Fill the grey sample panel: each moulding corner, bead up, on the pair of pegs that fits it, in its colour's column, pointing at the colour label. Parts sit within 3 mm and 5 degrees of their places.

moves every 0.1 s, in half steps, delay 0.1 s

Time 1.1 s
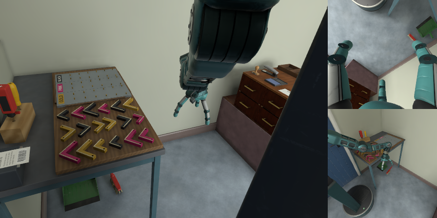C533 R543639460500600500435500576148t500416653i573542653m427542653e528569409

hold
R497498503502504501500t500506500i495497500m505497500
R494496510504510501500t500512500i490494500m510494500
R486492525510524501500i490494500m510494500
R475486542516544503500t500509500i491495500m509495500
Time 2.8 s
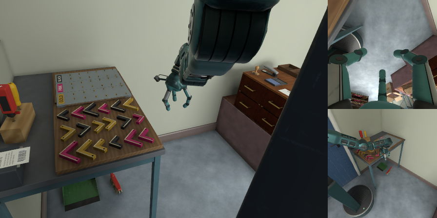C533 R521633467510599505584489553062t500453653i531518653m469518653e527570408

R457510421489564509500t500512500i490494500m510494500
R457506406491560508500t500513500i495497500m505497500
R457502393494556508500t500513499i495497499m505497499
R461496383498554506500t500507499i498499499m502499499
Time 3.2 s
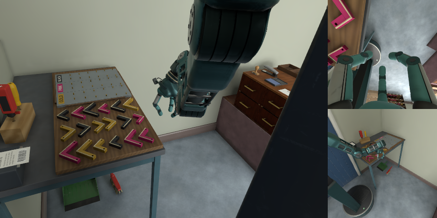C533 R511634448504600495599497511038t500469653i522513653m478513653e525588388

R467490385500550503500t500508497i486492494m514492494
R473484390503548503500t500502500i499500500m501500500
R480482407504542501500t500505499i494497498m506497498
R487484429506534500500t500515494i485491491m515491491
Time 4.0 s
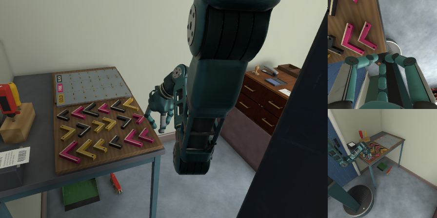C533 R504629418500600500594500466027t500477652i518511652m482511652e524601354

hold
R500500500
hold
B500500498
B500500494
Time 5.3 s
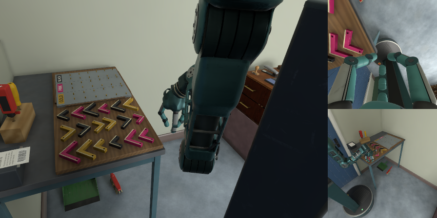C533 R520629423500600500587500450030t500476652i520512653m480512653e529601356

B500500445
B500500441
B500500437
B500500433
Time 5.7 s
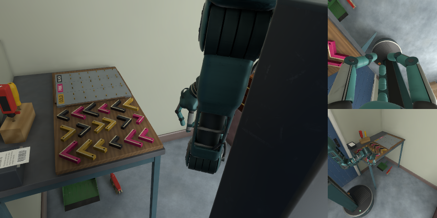C533 R537629424500600500577500436030t500476652i520512653m480512653e534601357

B500500429
B500500426
B500500423
B500500420
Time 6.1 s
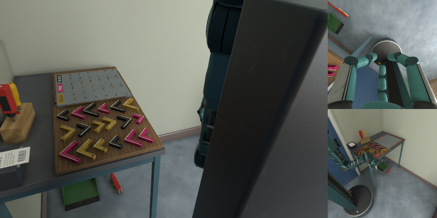C533 R558629422500600500561500421030t500476652i520512653m480512653e541601357

R502500498 B500500418
B500500417
B500500415
B500500413
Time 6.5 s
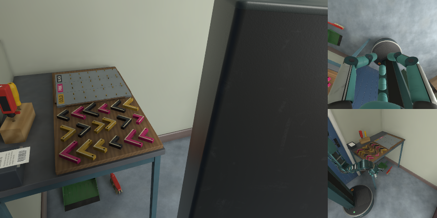C533 R582629414500600500540500408030t500476652i520512653m480512653e548601355

B500500413
B500500413
B500500413
B500500413
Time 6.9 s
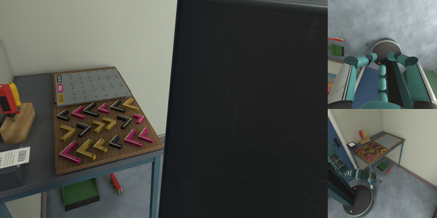C533 R603629399500600500515500401030t500476652i520512653m480512653e555601351

B500500414
B500500416
B500500417
B500500419
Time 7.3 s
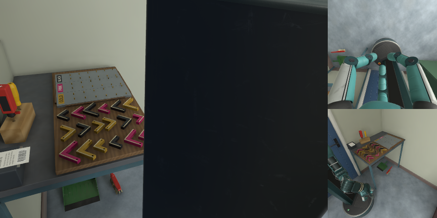C533 R619629380500600500489500401030t500476652i520512653m480512653e561601346

B500500422
B500500425
B500500429
B500500433
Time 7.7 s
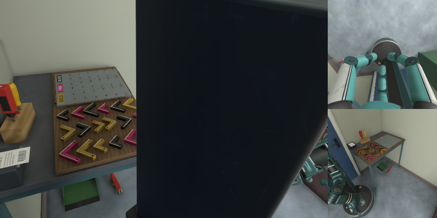C533 R629629361500600500467500406030t500476652i520512653m480512653e565601340

R499500501 B500500436
B500500440
B500500444
B500500449
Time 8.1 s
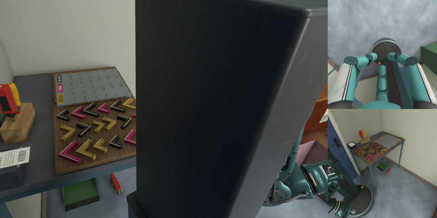C533 R634629343500600500451500413030t500476652i520512653m480512653e567601335

B500500454
B500500459
B500500464
B500500470
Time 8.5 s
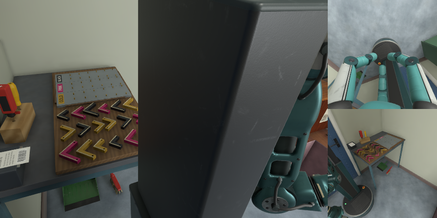C533 R636629331500600500440500420030t500476652i520512653m480512653e568601331

R501500503 B500500475
B500500481
B500500487
B500500493
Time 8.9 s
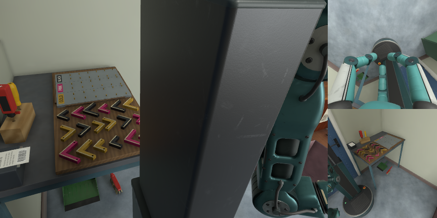C533 R636629325500600500435500424030t500476652i520512653m480512653e568601329

B501500499
B504500505
B508500511
B513500517
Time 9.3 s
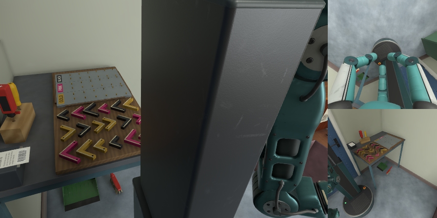C533 R637629327500600500436500423030t500476652i520512653m480512653e570601330

B518500523
R503500503 B523501528
B527501534
B532501538
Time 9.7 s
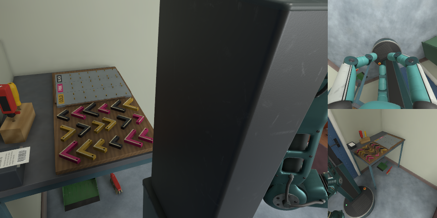C533 R645629339500600500442500418030t500476652i520512653m480512653e578601336

B536501543
B540502549
B543502554
B547503556
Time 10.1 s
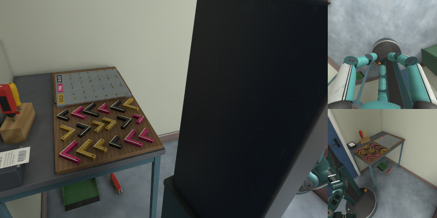C533 R658629361500600500455500411030t500476652i520512653m480512653e591601349

B551503561
B554503565
B557504568
R499500504 B560504573
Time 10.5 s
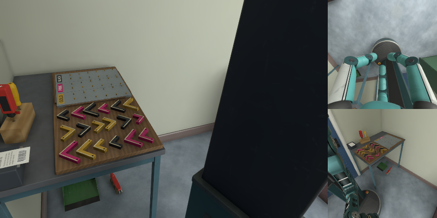C533 R670629393500600500473500404030t500476652i520512653m480512653e607601369

B563504575
B565505578
B566505581
B567505581
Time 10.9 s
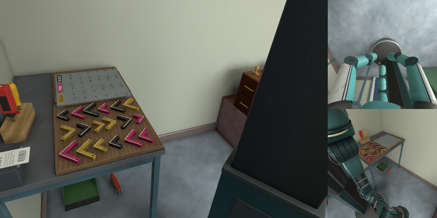C533 R675629435500600500496500400030t500476652i520512653m480512653e619601396

B569506582
B571506585
B571506585
B571506584
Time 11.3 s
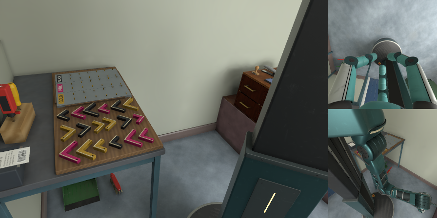C533 R669629481500600500522500402030t500476652i520512653m480512653e626601429

R498500501 B571506585
B571506585
B570506584
B569506583
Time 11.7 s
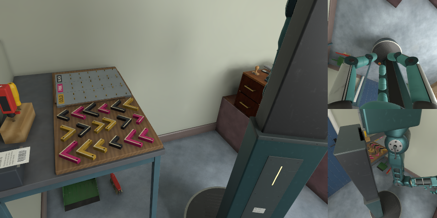C533 R652629524500600500546500411030t500476652i520512653m480512653e623601462

B568506581
B567506579
B565506577
B562505574
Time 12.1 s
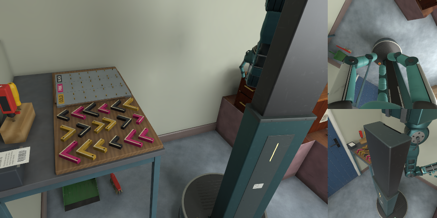C533 R626629559500600500566500425030t500476652i520512653m480512653e613601493

B560505570
B557505567
B554504564
B551504558
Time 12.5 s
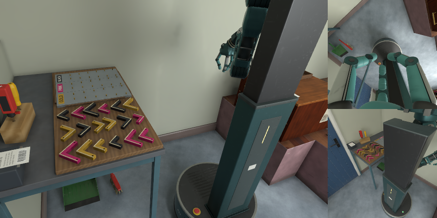C533 R597629584500600500581500441030t500476652i520512653m480512653e599601516

B548503554
B544503549
B540503544
B536502539
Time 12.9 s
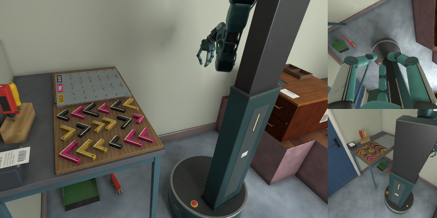C533 R570629598500600500590500456030t500476652i520512653m480512653e584601532

R502498497 B532502532
B527501527
B523501522
R503500500 B519501517
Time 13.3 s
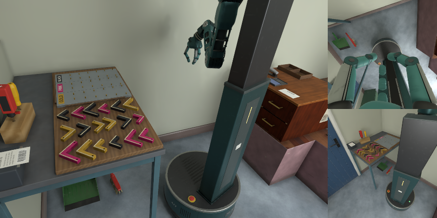C533 R553629605500600500594500465030t500476652i520512653m480512653e573601540

B514501513
B509500507
B505500504
B502500506
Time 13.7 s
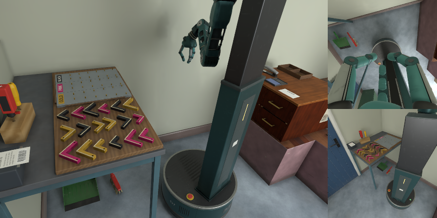C533 R548629608500600500595500468030t500476652i520512653m480512653e570601543

B502500514
B505501526
B509501537
B512501546
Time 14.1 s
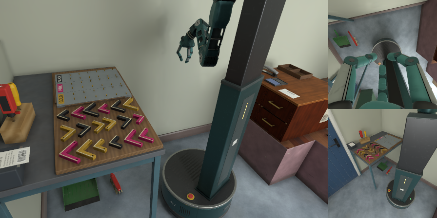C533 R541629606500600500597500474030t500476652i520512653m480512653e566601544

B514501553
R497500500 B516501561
B518501567
B519502572
